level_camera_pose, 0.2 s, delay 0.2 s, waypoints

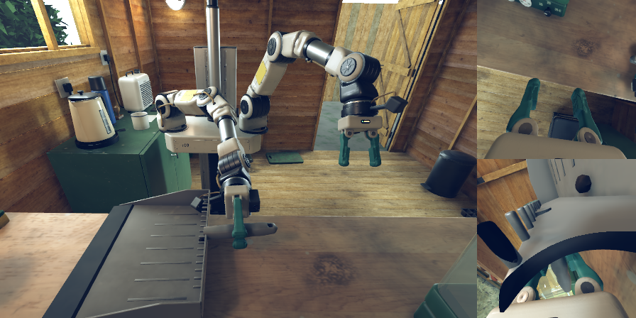R 6 305 274, 7 13 -99, 3 99 13, 15. L 260 229 413, 0 86 -52, -100 0 0, 50. Camera 1254, 1 49 87, 100 -1 0
R501576318507513401503599513015 L565557353500586448400500500050

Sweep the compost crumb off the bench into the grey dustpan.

R499581313502514401506599514000
